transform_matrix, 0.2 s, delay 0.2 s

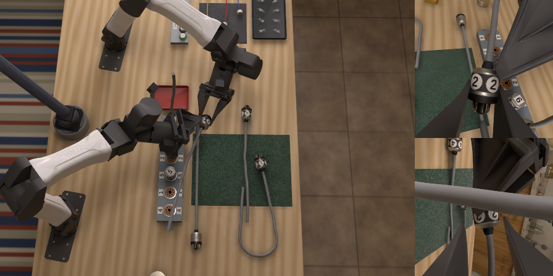R 378 3 987, 84 24 -49, 39 37 85, 44. L 405 22 974, -15 -82 -55, -99 17 1, 30. Camera 523 -541 2390, -7 34 -94, 98 19 0
right matrix: -0.385 0.389 0.837 0.378 0.898 0.367 0.243 0.003 -0.212 0.845 -0.490 0.987; gripper: 0.044
left matrix: -0.087 -0.985 -0.148 0.405 -0.544 0.172 -0.821 0.022 0.835 0.009 -0.551 0.974; gripper: 0.030

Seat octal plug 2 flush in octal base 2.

right matrix: -0.390 0.391 0.834 0.398 0.897 0.368 0.247 0.007 -0.210 0.844 -0.494 0.976
left matrix: -0.087 -0.985 -0.147 0.405 -0.545 0.170 -0.821 0.022 0.834 0.009 -0.551 0.974; gripper: 0.020
